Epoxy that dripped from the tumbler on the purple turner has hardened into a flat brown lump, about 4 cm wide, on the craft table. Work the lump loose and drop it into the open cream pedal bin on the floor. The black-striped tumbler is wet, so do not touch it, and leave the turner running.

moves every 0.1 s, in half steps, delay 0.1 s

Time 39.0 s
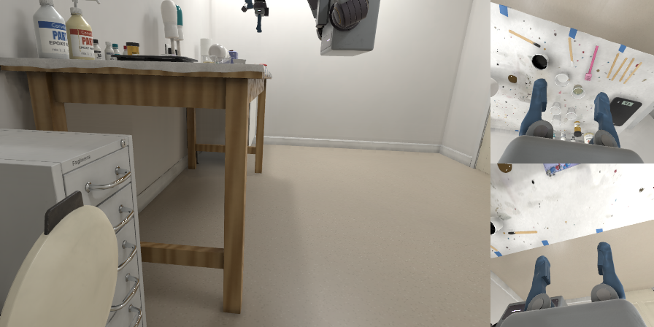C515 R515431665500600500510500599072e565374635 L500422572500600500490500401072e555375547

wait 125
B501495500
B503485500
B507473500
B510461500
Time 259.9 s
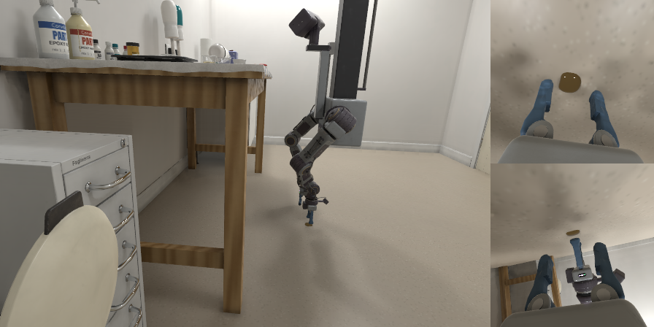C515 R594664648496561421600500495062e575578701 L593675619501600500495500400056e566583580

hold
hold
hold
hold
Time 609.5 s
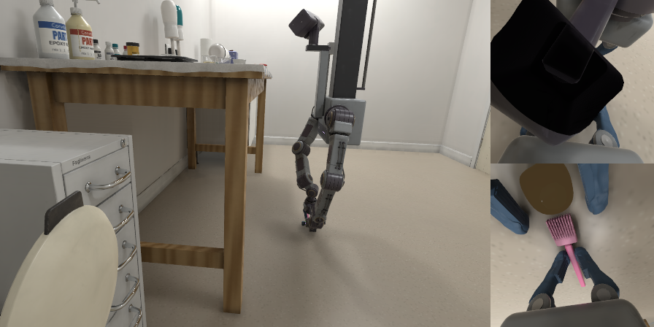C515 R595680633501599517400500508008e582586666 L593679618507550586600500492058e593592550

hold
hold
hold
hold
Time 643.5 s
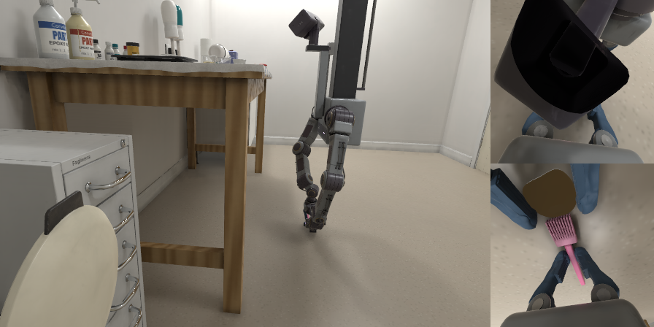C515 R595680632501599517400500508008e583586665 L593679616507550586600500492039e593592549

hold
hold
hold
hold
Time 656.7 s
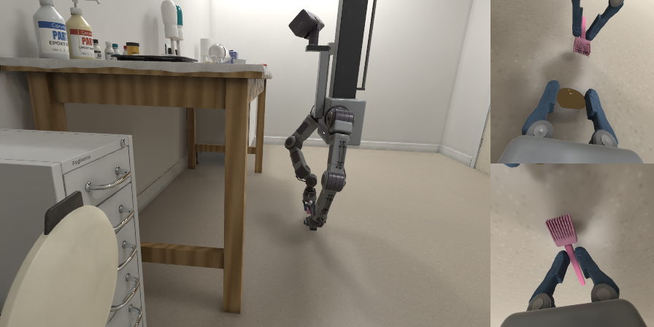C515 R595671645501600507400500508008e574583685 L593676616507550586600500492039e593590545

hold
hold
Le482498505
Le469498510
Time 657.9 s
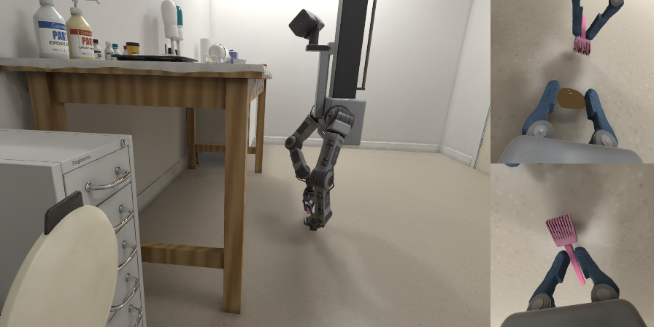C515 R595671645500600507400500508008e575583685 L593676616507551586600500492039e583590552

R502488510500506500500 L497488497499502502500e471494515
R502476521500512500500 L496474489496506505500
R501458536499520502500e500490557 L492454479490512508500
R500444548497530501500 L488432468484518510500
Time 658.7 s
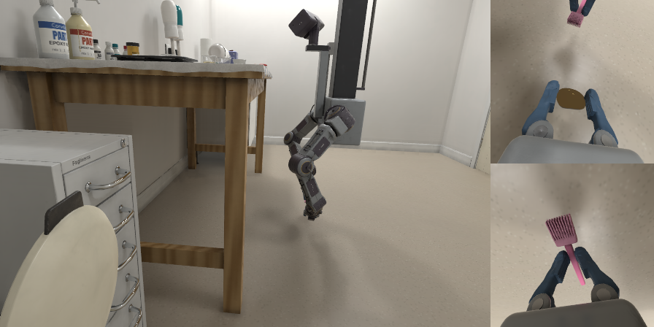C515 R596659656501600505406499534008e575579700 L589659607513563577597508477039e559576550

R495482535497546501500e521486556 L462414414475530517500
R493484534497546501500e523486555 L456420409475530517500
R495484535497546501500e524484553 L453424406475530517500
R493482534499546502500e522480548 L451424405475530517500
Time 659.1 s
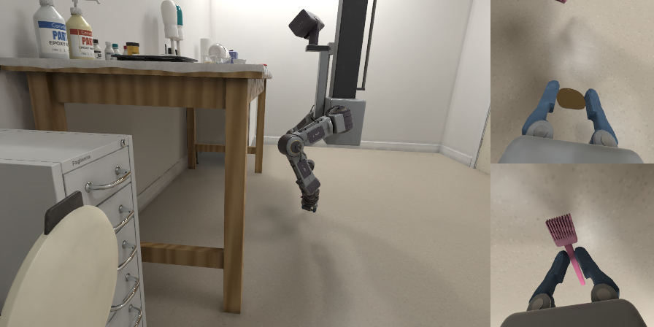C515 R595655662502600504419499558008e578576710 L582644592517576563590513460039e546554546

R493484534499546502500e522478548 L452426403475530517500
R493484534498546504500e525476547 L450426402475530517500
R493484534497546503500e527476548 L449426401475530517500
R492482536497546503500e527472548 L449426401475530517500
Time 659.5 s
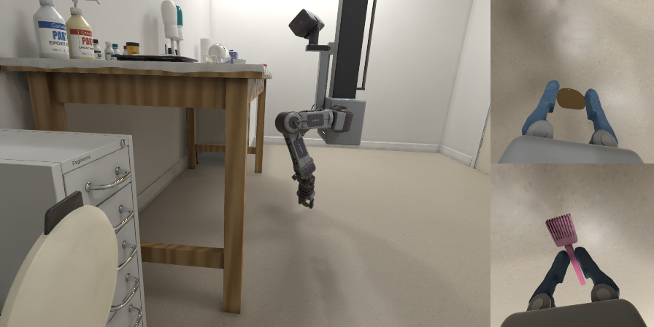C515 R594652668501600502438499579008e582573718 L574631575517586547581515443039e542531544

R492484536497546501500e528474544 L450426402475530517500
R493484534499544502500 L450426404475528515500
R495486531499540502500 L451422405475528515500
R495488526499534502500 L451418405475526515500
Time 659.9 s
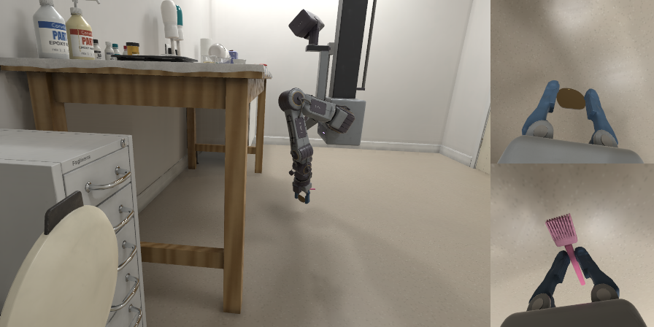C515 R592649674501600501462500592008e586568726 L565618558514594531569513429039e544509547

R496490518497524501500 L454414408478524514500e537410539
R497494512499516502500 L455412411479522512500
L456408414482522511500
L456406414482522511500
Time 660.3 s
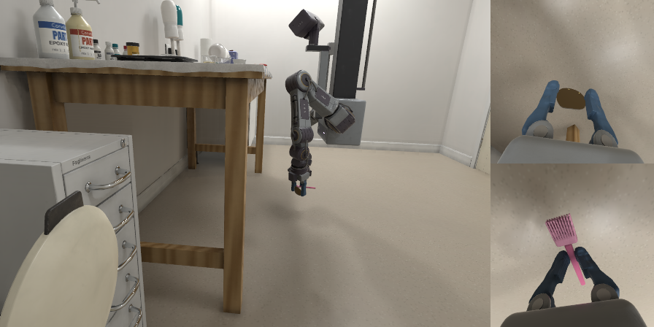C515 R592648677500600500475500597008e589565730 L557602543509598517557509419039e551493553

L456404414482522511500
L459410417482520511500
L463418428484518510500e527468528
L469432439486514507500
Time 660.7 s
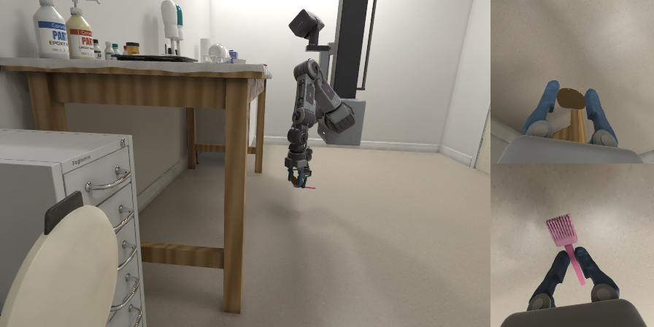C515 R592648677499600500476500597008e589565730 L549586528503600506547504412039e559482558

L478450457489512504500
L486470474
L492486488497504501500
hold
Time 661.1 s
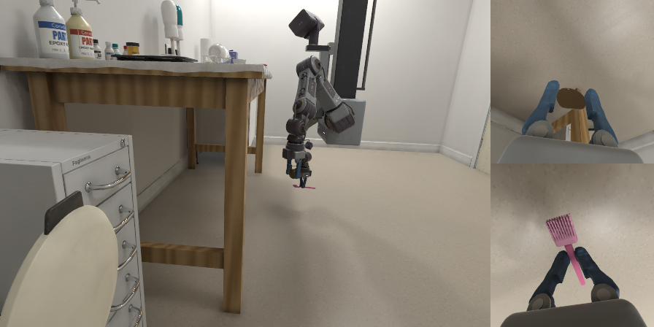C515 R592648677499600500476500597008e589565730 L546578521500600500542500409039e562480561

hold
hold
hold
hold
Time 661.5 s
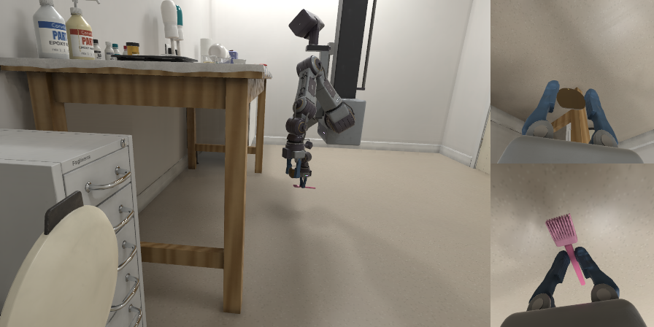C515 R592648677500600500476500597008e589565730 L545578521500600500541500409039e562479561

hold
hold
hold
R500496500 L500496500
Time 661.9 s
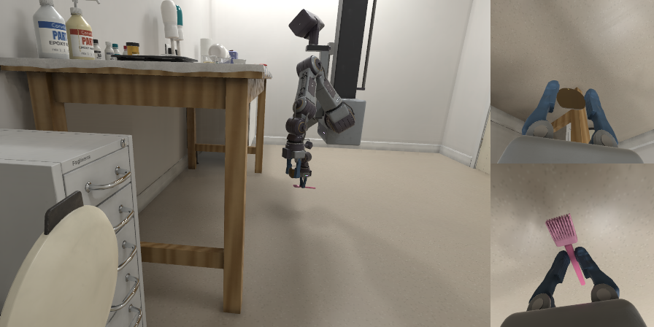C515 R592648677499600500476500597008e589565730 L545578521500600500541500409039e562479561

R500488500e502488501 L500488500e500488500
R500478500e502478501 L500478500e500476500
R500466500e502466501 L500466500e498464499
R500456500e502456501 L500458500e500456500
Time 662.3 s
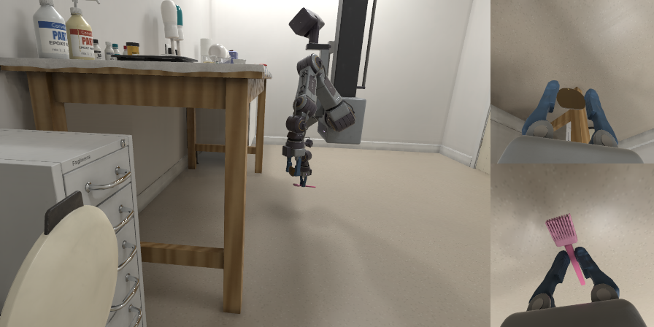C515 R592645677500600500476500597008e590563730 L545575521500600500541500409039e562478561

R500446500e499448502 L500446500e502448501
R500438500e497444501 L500438500e505442504
R500436500e497444501 L500436500e506442505
R500440500e497446501 L500442500e503446503
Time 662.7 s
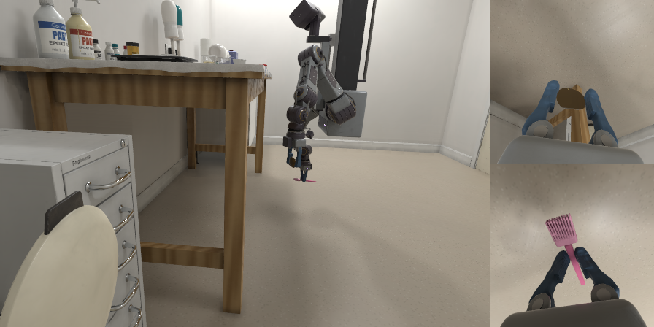C515 R592636677499600500476500597008e590555730 L545566521500600500541500409039e562469561

R499446502e498448499 L500446500e502448501
R500452500e500450500 L500452500e498450499
R500452500e500450500 L500450500e498450499
R500450500e500450500 L500448500e500448500
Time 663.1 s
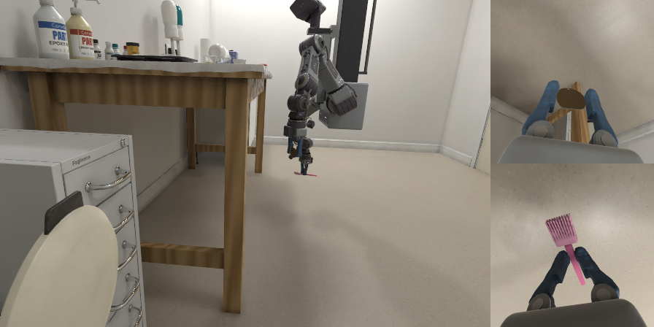C515 R592626677500600500476500597008e589545731 L545556521500600500541500409039e563460562

R500448500e500448500 L500448500e500448500
R500446500e500448500 L500448500e500448500
R500448500e500448500 L500450500e498448499
R500448500e500448500 L500448500e500448500
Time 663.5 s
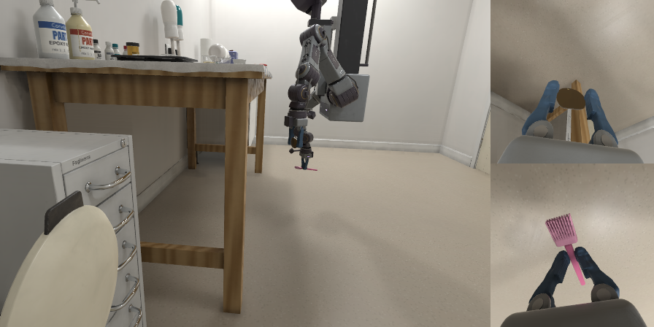C515 R592617677499600500476500597008e589537731 L545547521500600500541500409039e563451562

R500450500e500448500 L500448500e500448500
R500450500e500450500 L500450500e500448500
R500448500e500450500 L500448500e500448500
R500450500e500450500 L500450500e500450500
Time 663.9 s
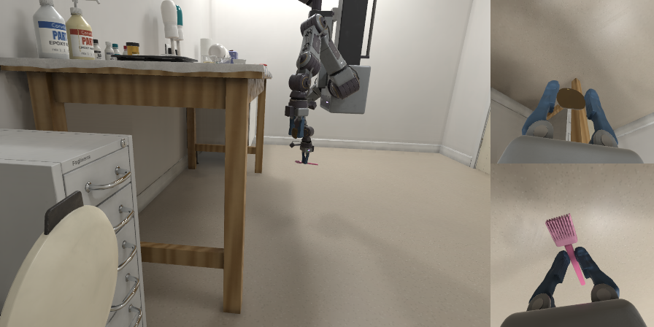C515 R592607677500600500476500597008e589526731 L545537521500600500541500409039e563440562

R500448500e500450500 L500448500e500448500
R500450500e500448500 L500450500e500448500
R500448500e500448500 L500450500e500448500
R500450500e500448500 L500450500e500450500
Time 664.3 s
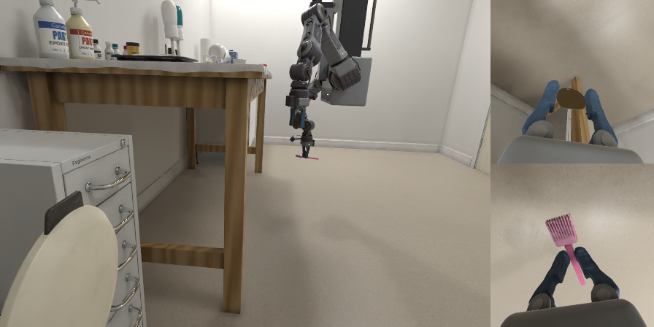C515 R592599677500600500476500597008e589519731 L545529521500600500541500409039e563433562

R500448500e500450500 L500448500e500450500
R500450500e500450500 L500448500e500448500
R500448500e500448500 L500448500e500448500
R500450500e500448500 L500450500e500448500
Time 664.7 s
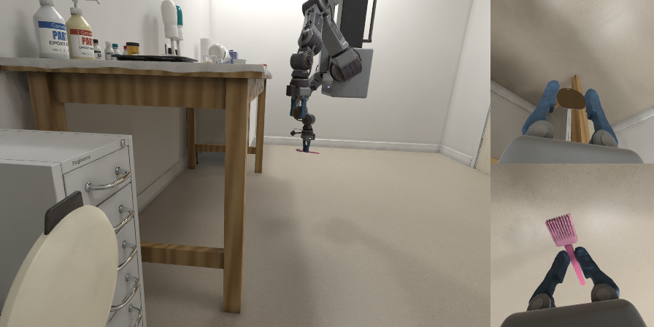C515 R592591677499600500476500597008e589510731 L545520521500600500541500409039e563424562

R500450500e500448500 L500450500e498450499
R500454500e501450498 L500456500e496452498
R500462500e503454499 L500462500e492456494
R500474500e503466499 L500474500e494468495
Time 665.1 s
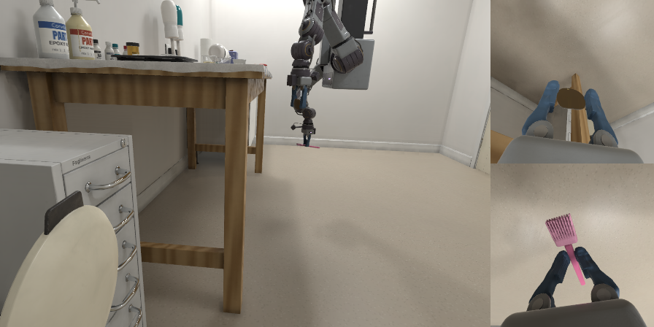C515 R592582677500600500476500597008e589501730 L545512521500600500541500409039e563416562

R500484500e503480499 L500484500e496480498
hold
hold
hold
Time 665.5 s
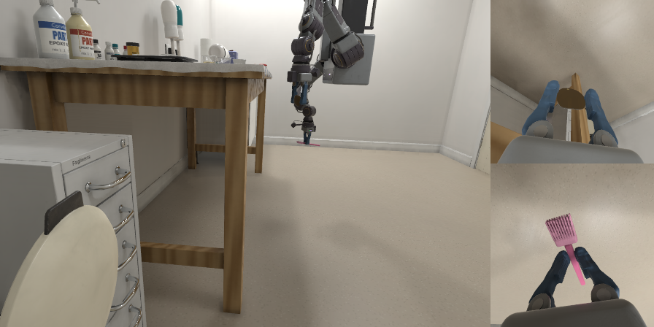C515 R592580677500600500476500597008e590497730 L545510521500600500541500409039e562411561

hold
hold
R500500500
B499502499
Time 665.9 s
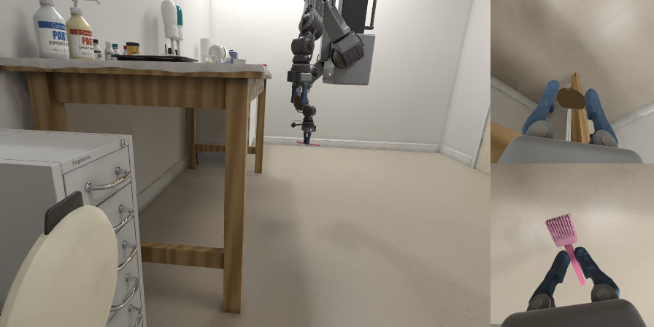C515 R592580677500600500476500597008e590497730 L545510521500600500541500409039e562411561

B498504498
B496508496
B494513494
B492517492
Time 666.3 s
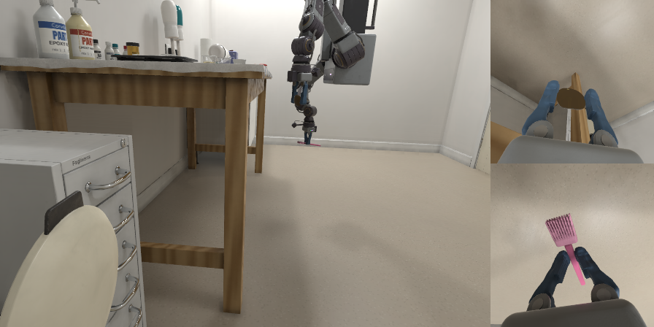C515 R593580676499600500477500597008e591497729 L545510519500600500541500409039e562411560

B490521490
B487525488
B485529486
B484533485
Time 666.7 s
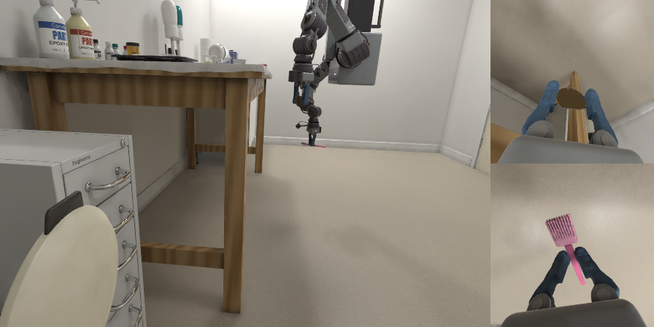C515 R598580667499600500480500598008e597497721 L546510512500600500538500407039e563411553

B483536483
B481540481
B479543479
B478546478
